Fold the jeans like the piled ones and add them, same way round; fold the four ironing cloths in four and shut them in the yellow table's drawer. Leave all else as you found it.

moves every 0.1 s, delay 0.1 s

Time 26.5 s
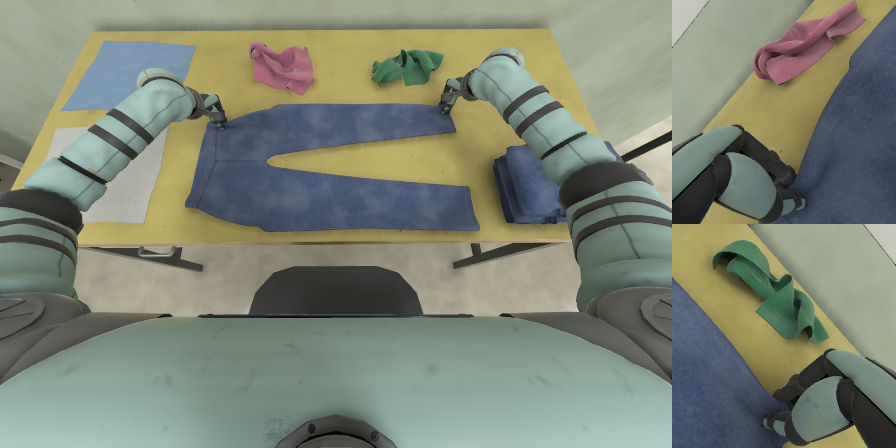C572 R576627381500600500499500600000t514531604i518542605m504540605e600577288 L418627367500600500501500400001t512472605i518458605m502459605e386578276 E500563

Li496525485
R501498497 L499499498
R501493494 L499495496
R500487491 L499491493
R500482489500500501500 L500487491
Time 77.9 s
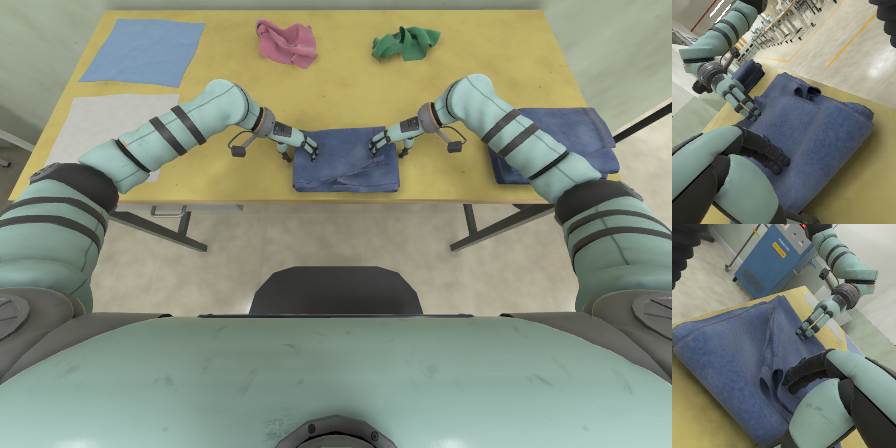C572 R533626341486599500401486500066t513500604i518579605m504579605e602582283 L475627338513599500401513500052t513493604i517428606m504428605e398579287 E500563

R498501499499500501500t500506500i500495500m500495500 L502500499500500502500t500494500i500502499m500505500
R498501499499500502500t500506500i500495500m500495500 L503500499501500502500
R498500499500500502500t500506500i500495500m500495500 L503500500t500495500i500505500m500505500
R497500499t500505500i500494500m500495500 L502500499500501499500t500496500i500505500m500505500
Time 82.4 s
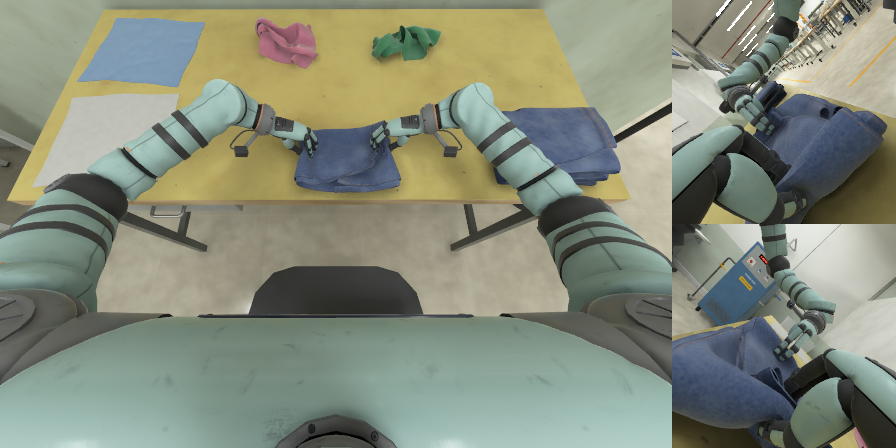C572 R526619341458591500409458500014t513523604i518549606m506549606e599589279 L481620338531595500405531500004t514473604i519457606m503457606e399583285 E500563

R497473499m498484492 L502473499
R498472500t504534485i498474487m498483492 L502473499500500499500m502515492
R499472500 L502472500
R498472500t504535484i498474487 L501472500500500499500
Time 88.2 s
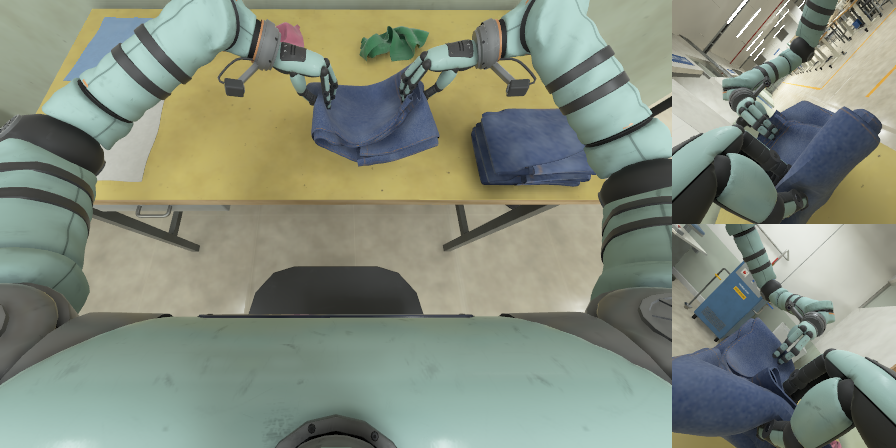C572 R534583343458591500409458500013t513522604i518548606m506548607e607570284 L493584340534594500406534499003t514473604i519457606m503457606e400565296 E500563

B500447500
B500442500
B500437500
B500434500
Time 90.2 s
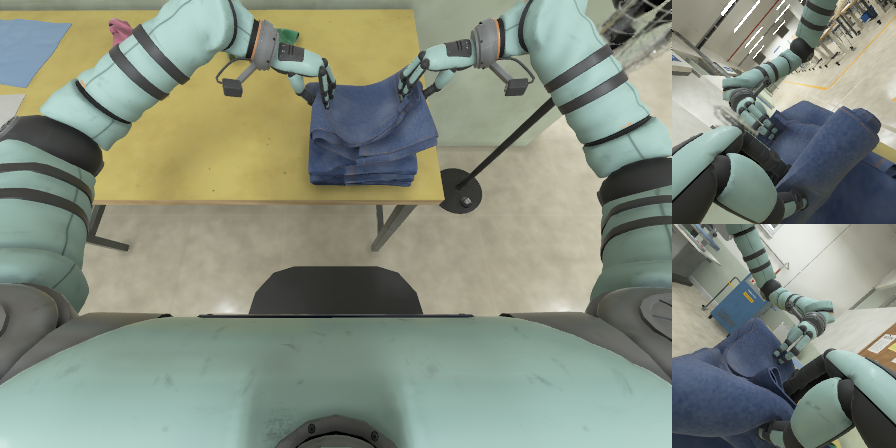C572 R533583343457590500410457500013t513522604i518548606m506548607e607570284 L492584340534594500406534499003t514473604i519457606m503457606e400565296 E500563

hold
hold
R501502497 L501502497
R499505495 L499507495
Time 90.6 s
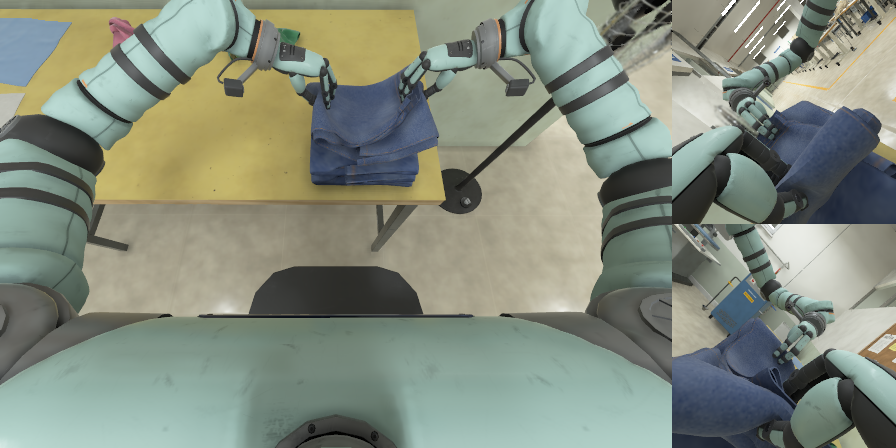C572 R534584343457590500410457500013t513522604i518548606m506548607e608570284 L493584340534594500406534499003t514473604i519457606m503457606e401565296 E500563

R497507495 L497509495
R497509495 L497510495
R499511496 L498511496
R500511497 L498512497
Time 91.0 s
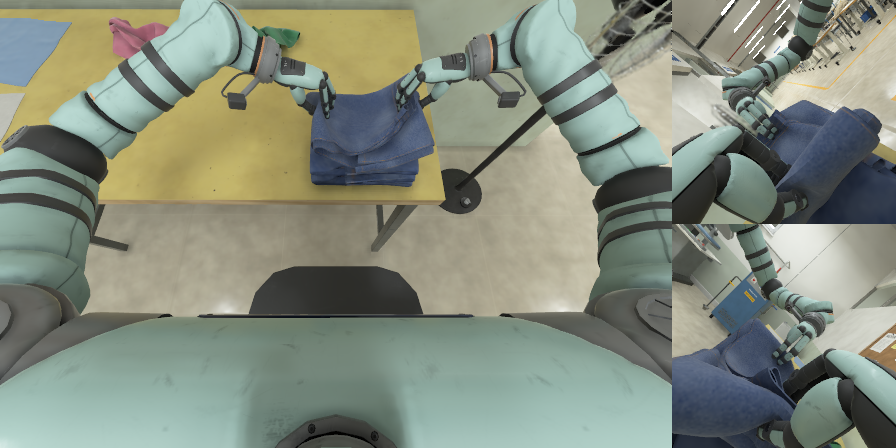C572 R533588341457590500410457500013t513522604i518548606m506548607e609573283 L492590338534594500406534499003t514473604i519457606m503457606e401568295 E500563

R501512499 L498513499
R501513500 L498514500
R501513500500500499500 L497513500
R502513501 L497513501i495526485
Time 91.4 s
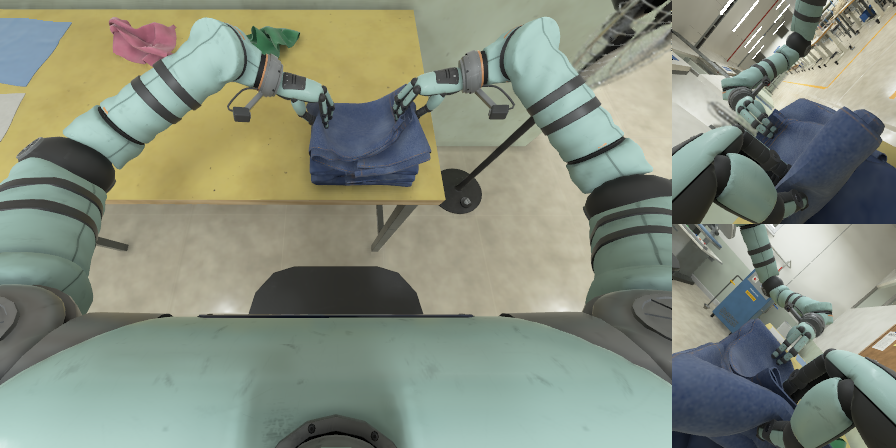C572 R534595341457591500409457500013t513522604i518548606m506548607e608576281 L491596338534594500406534499003t514473604i519457606m503457606e400571293 E500563

R502513501 L497513501
R502513501 L496512501
R502512501 L496512502
R503511502 L496511502
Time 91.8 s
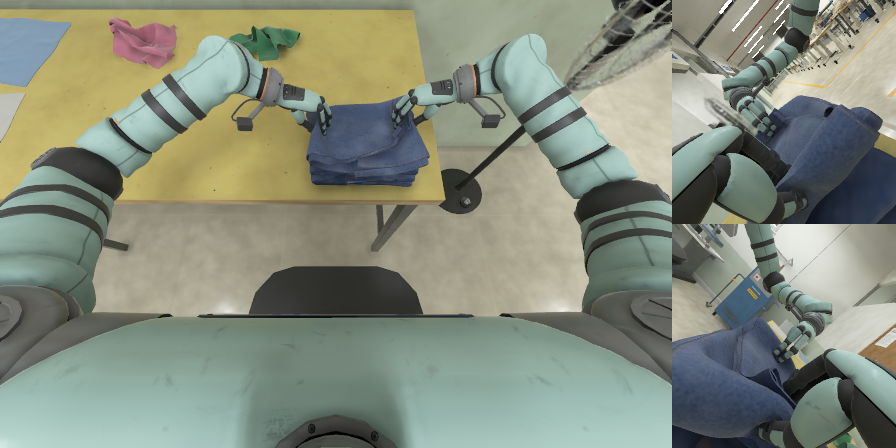C572 R535601342458591499409458500013t513522604i518548606m506548607e607579281 L490603339534594500406534499003t514473604i519457606m503457606e401575292 E500563

R503510502 L496510502
R502509502 L496508502
R502507501t504537483 L497507501500500500500
hold
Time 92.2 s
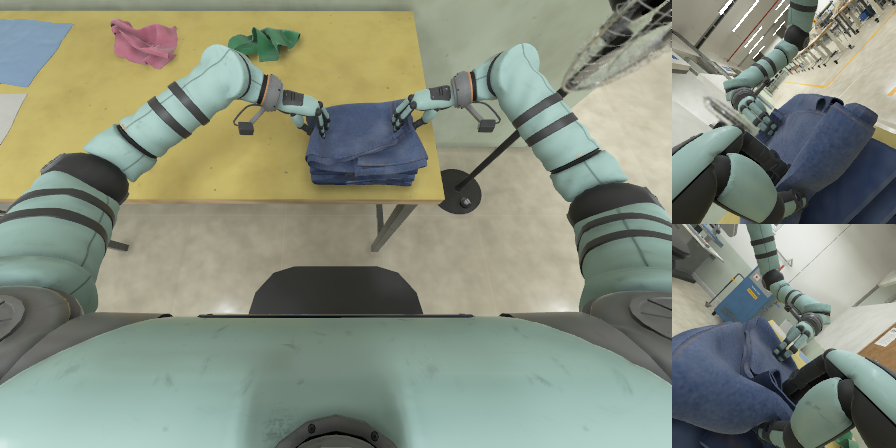C571 R536604344457590500410457500014t513522604i519548606m506548607e605581282 L489606341535594500406535500003t514473604i519456606m503457607e402577292 E500563

hold
hold
hold
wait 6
R501503501500500496500t503536485i497474487 L497503501500500503500t503468485
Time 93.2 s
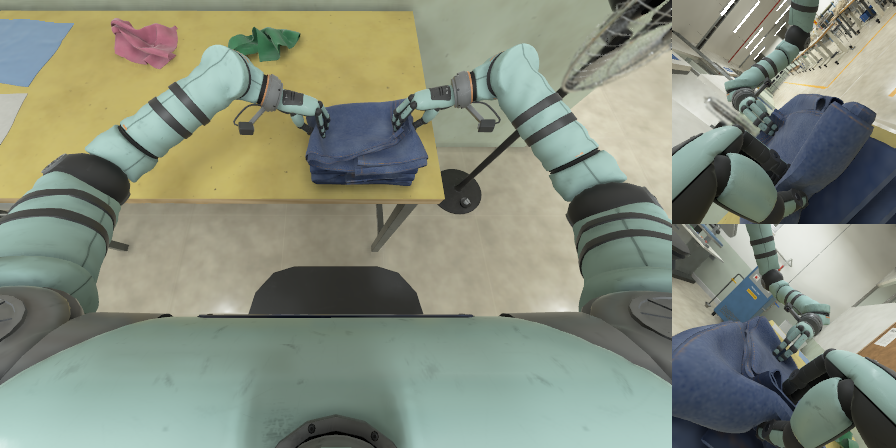C571 R536604344457590500410457500014t514522604i519549606m506548607e605581283 L489606341535594500406535500003t514472604i519456606m503457607e402578292 E500563

R502500501500501494500t501525492i498485494m498493496 L496500501500500505500t501479492i497515493m501505496
R504498501500501493500t500501500i499509500m498514500 L495498501500500506500t499503500i499491500m500484500
R505496500501500493500t499482500i499524499m498525499 L494496501500500506500t499521501i499476500m501476499
R504496500501500493500t499478500i500522498m499522498 L495496500500500506500t498525501i498476499m501473498
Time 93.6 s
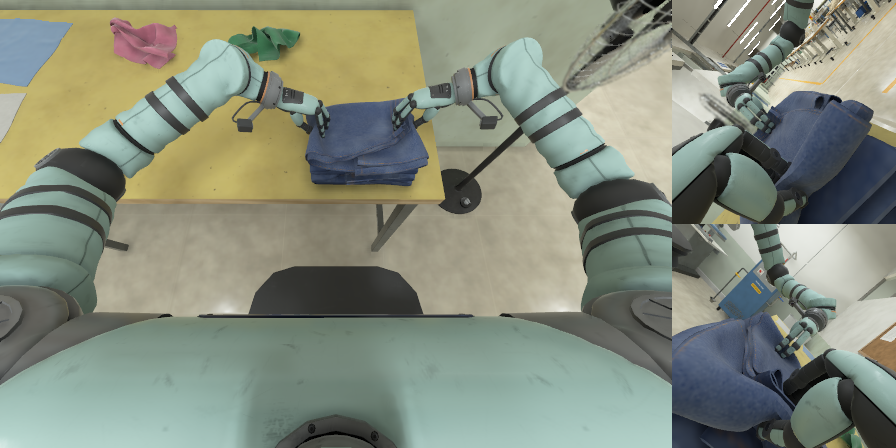C572 R536604344463593500407463500017t513523605i518553607m505552608e606579282 L488605341530595500405530500006t514472604i520453607m503453607e401575293 E500563

R502497499500500493500t499477498i500523496m499519497 L497497498500500505500t499525499i497475496m501480498
R502497498500500493500t500488498i500514497m500509498 L497497497500500505500t500511499i499488498m500490499
R502497498500500494500t500497499i500504499 L497498498500500505500t500502499i499496499m500498500
R502498498500500494500t500502500i500498501 L497498499500500505500t500498500
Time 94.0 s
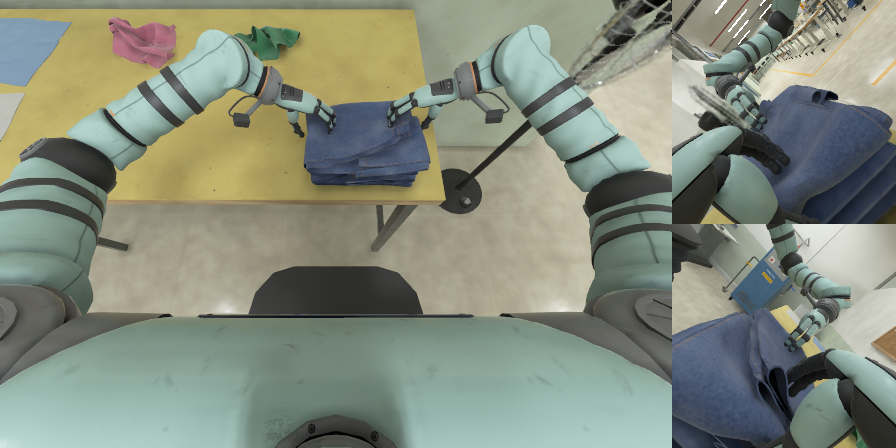C572 R538603343472596500404472500065t513500604i518579604m503576605e608575283 L486605340522597500403522499058t513497604i517426604m504426605e401571293 E500563

R503498499500500494500t500503501m500500501 L497498499500500505500
R503498499500500494500 L497499499500500505500
R502498499500500494500 L497499499500500505500
R502498499500500495500m500499500 L497498499500500504500
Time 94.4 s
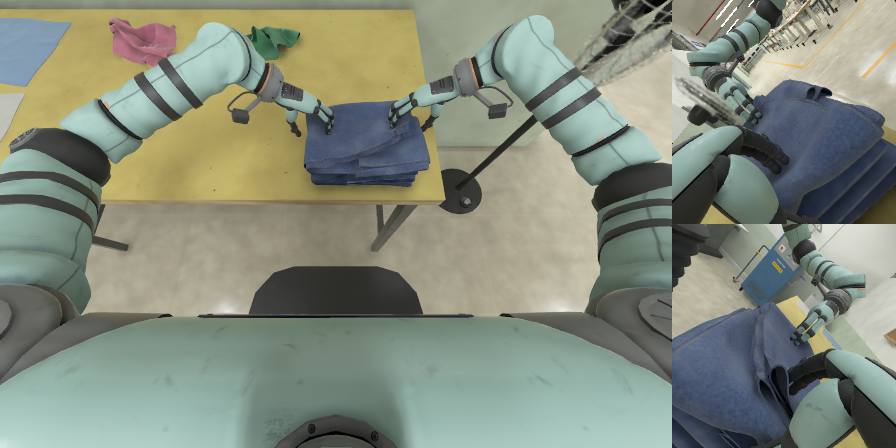C572 R540603343481598500402481500063t513502604i518577605m504577605e608572284 L485605341515599500401515500056t513495604i517426605m504427605e401568295 E500563

R503498499500500497500 L497498499
R503499499 L496499499
R503499499 L496499498
R503499499 L497499498
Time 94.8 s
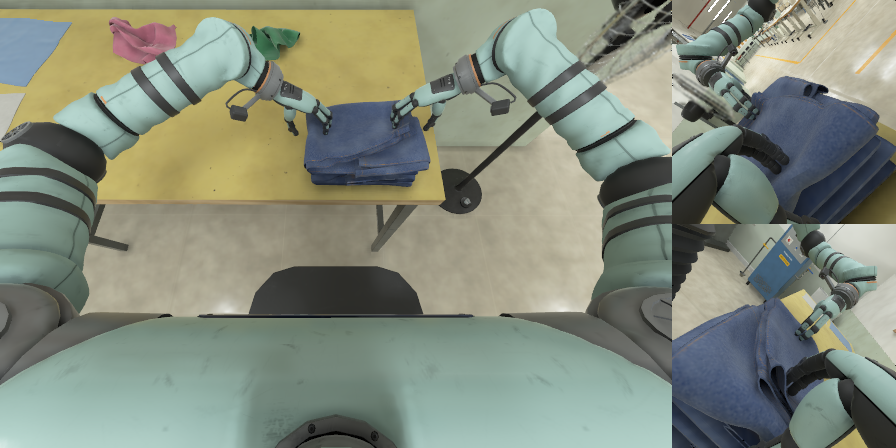C572 R541603343486599500401486500063t513502605i518577605m504577605e608570285 L483604341511599500401511499056t513495604i517427605m504427605e400567295 E500563

R504499498i500499500 L497499499500500501500
R504498498 L495498499
R505496499 L494496499
R506495499i500498501 L493495499
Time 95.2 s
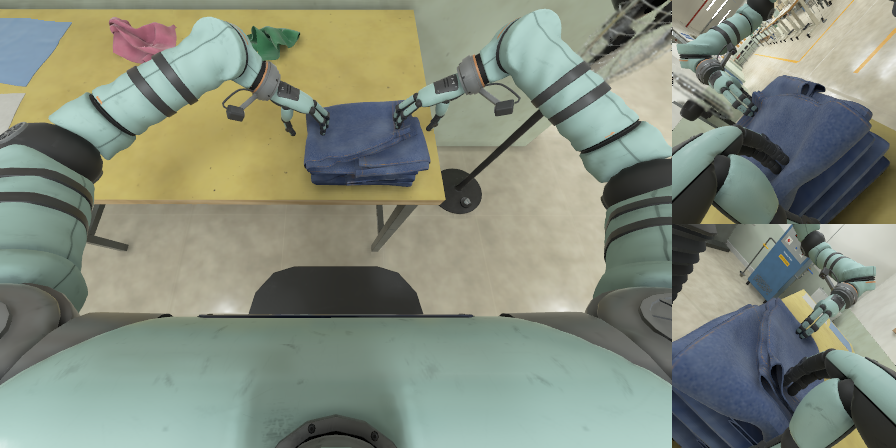C572 R543603343486599500401486500063t513502605i518577605m504577605e609570284 L481604340510599500401510499056t513495604i517427605m504427605e399567295 E500563

R507493499 L492493499
R509490499 L491490499
R511486499 L489486499
R511481499 L488481499
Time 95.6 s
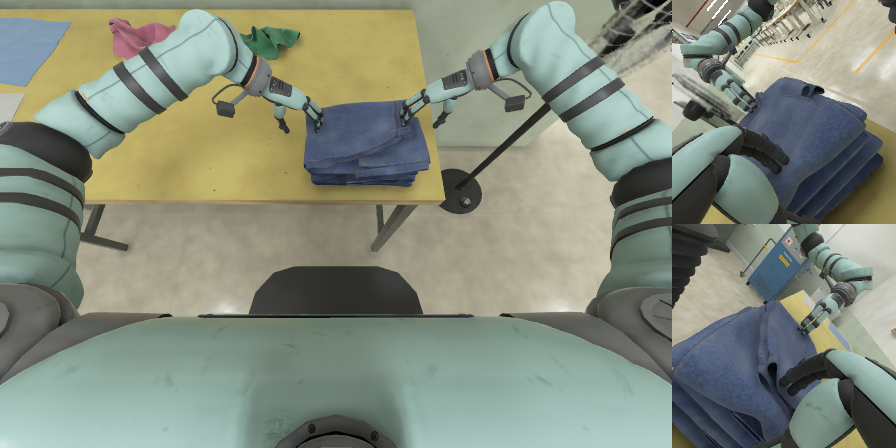C572 R547600343486599500401486500062t513502605i518576606m504577605e611568283 L478602340511599500401511499056t513495604i517426605m504427605e397565294 E500563

R511478499i500501500 L489478499
R509476499 L490476499
R508475499i500501499 L491475499
R507478498 L493478499
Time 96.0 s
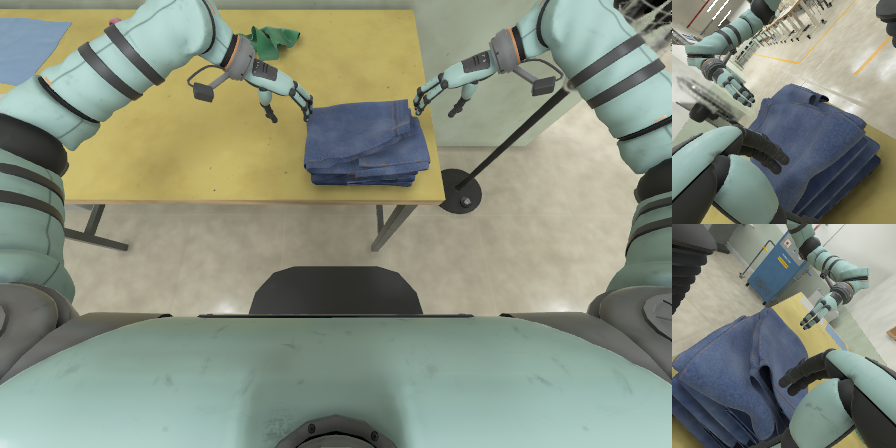C572 R551591343486599500401486500062t513502605i518576606m504577605e614563283 L473593340510599500401510499056t513495604i517426605m504427605e393560293 E500563

R505483499 L494484499
R502491499 L497491499
R500496499
hold
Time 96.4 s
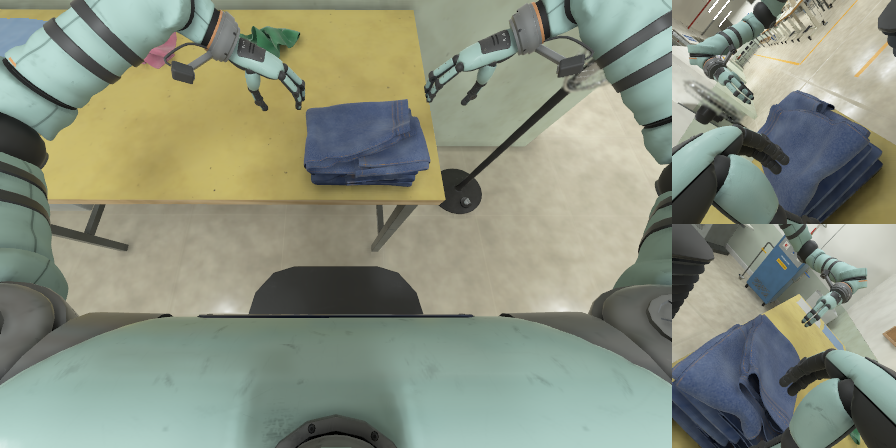C572 R554584343486599500401486500062t513502605i518577605m504577605e615559283 L471586341510599500401510499056t513495604i517426605m504427605e392556293 E500563

hold
hold
B501505500
B504514500
B507525500
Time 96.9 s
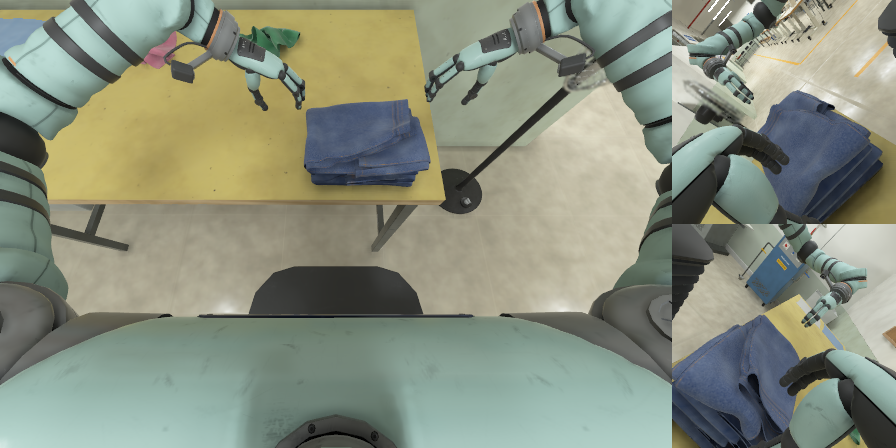C572 R553584343486599500401486500062t513502605i518577605m504577605e614559283 L471586341510599500401510499056t513495604i517426605m504427605e391556293 E500563

B510534500
B512543500
B514550500
B515555500
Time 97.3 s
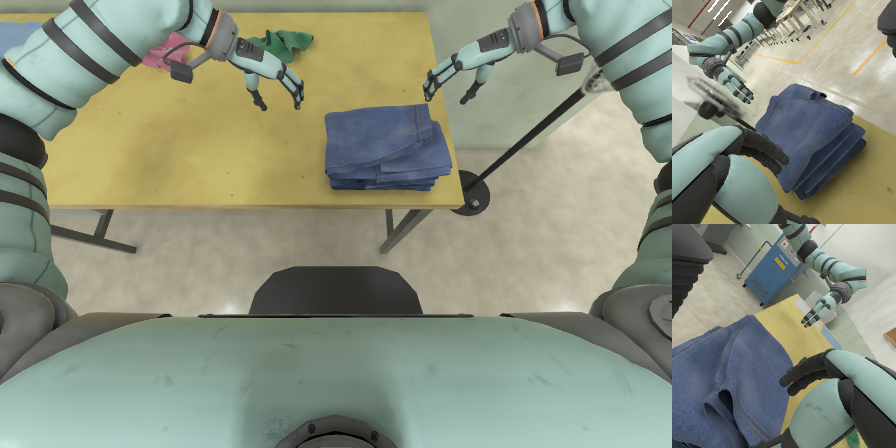C572 R553584344486599500401486500062t513502605i518577605m504577605e613559283 L470586341510599500401510499056t513495604i517426605m504427605e391556292 E500563

B516559501
B517562501
B518563500
B518562500
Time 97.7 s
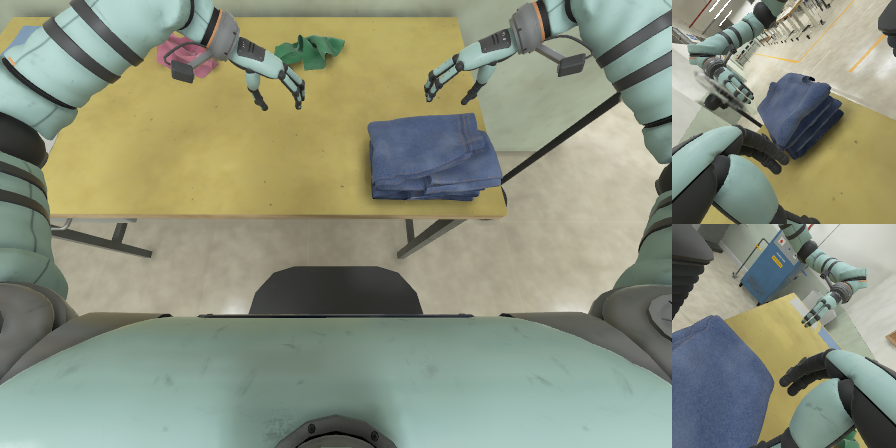C572 R553584343486599500401486500062t513502605i518577605m504577605e614559283 L471586341510599500401510499056t513495604i517426605m504427605e392556293 E500563

B517560500
B515556500
B514550500
B512543501
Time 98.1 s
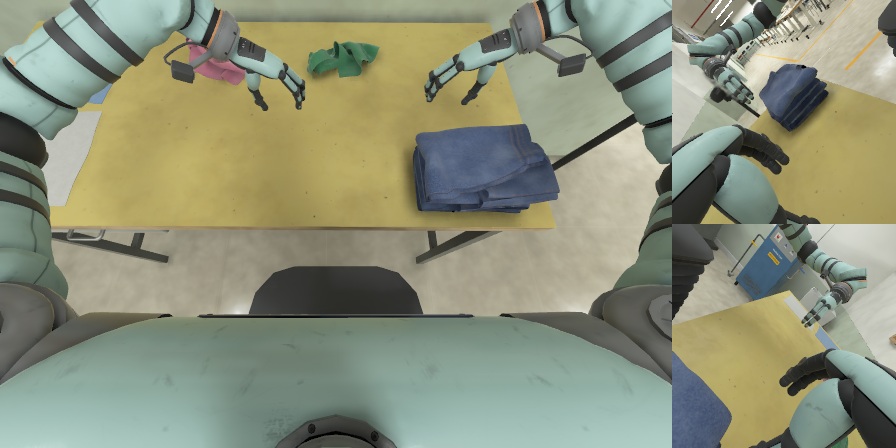C572 R554584343486599500401486500062t513502605i518577605m504577605e616558282 L471586340511599500401511499056t513495604i517426605m504427605e393555292 E500563

B510535501
B507526500
B505516500
B502507500
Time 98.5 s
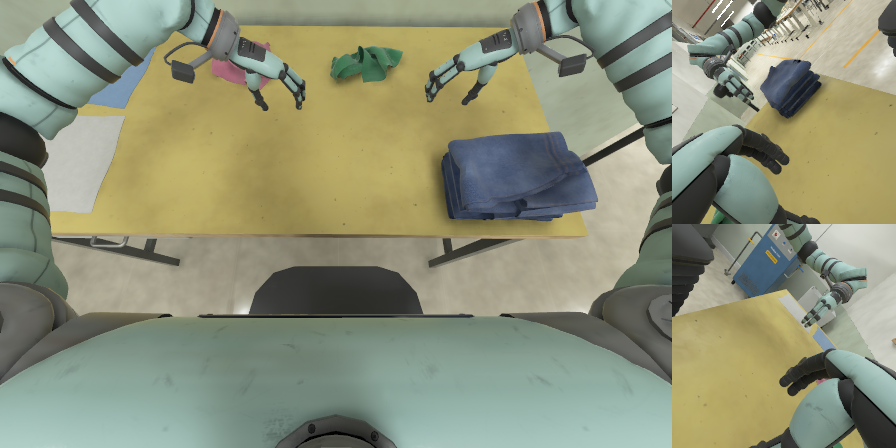C572 R554584343486599500401486500062t513502605i518577605m504577605e616558282 L472586340511599500401511499056t513495604i517426605m504427605e394555292 E500563

hold
hold
hold
hold
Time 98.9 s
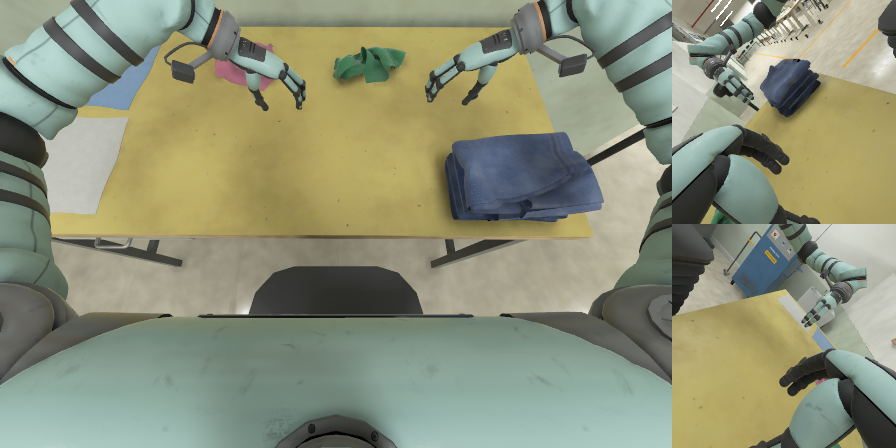C572 R554584343486599500401486500062t513502605i518577605m504577605e615558282 L471586340510599500401510500056t513495604i517426605m504427605e392556293 E500563

hold
B501503505
B503511519
B506520536
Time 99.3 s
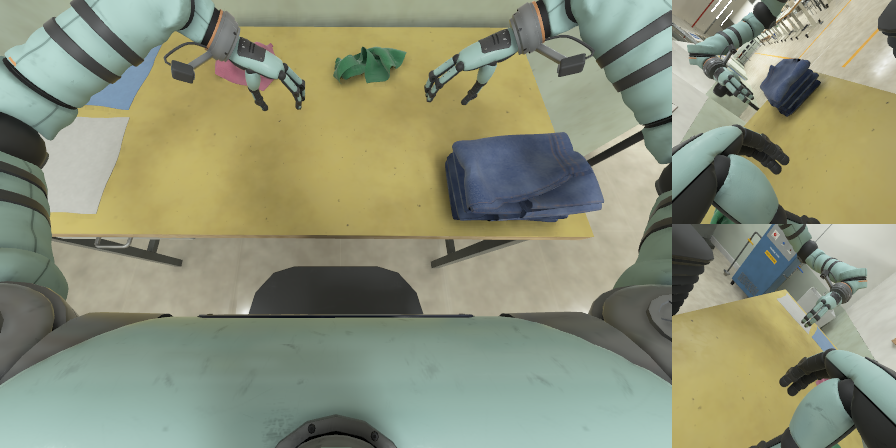C572 R553584343486599500401486500062t513502605i518577605m504577605e614559283 L471586341510599500401510499056t513495604i517426605m504427605e392556293 E500563

B508528550
B509533556
B509532554
B507525545
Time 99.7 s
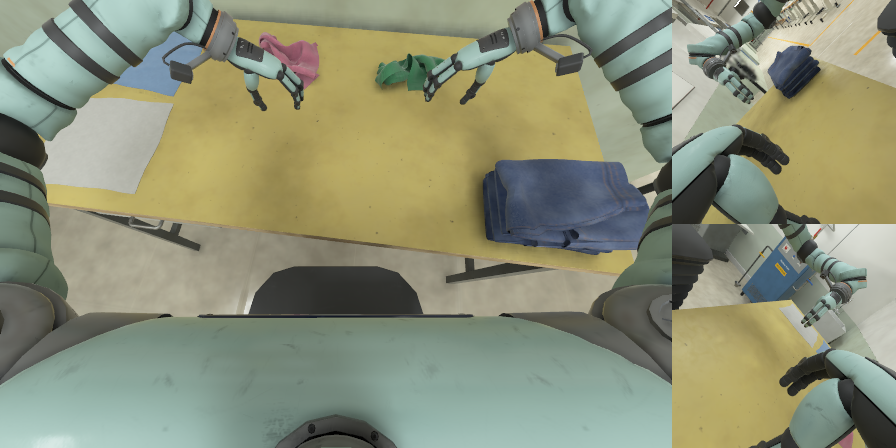C572 R553584344486599500401486500062t513502605i518577605m504577605e614559283 L470586341510599500401510499056t513495604i517426605m504427605e391556292 E500563

B504516529
B501506511
hold
hold
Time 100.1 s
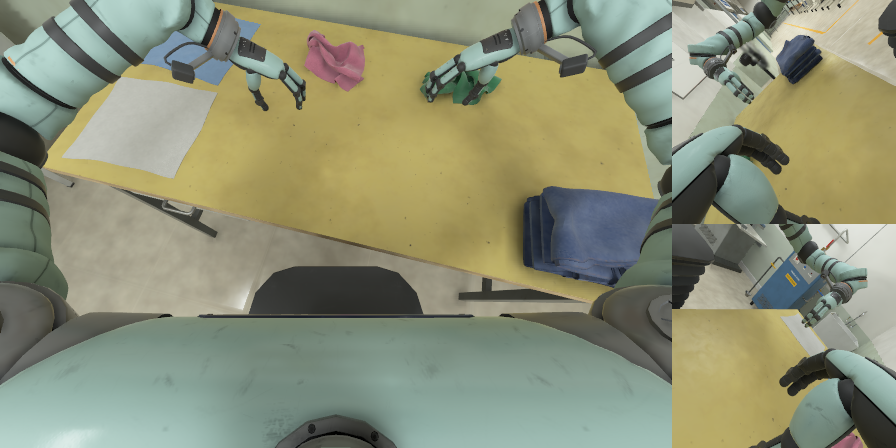C572 R555584343487599500401487500062t513502605i518577605m504577605e617558282 L472586340511599500401511499056t513495604i517426605m504427605e394555292 E500563

hold
hold
hold
hold
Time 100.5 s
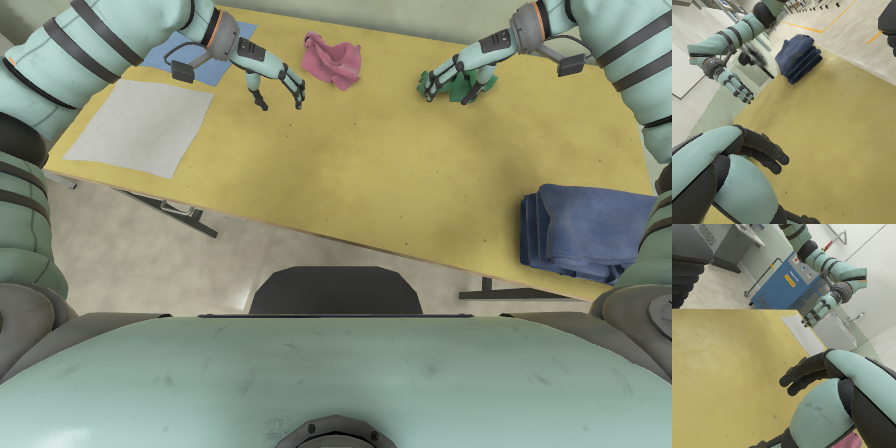C572 R553584343486599500401486500062t513502605i518577605m504577605e614559283 L471586341510599500401510499056t513495604i517426605m504427605e392556292 E500563

hold
hold
hold
R502500502500504499500t500504500i500495500m500496500 L500499499500498500500t500495500i500505500m500504500
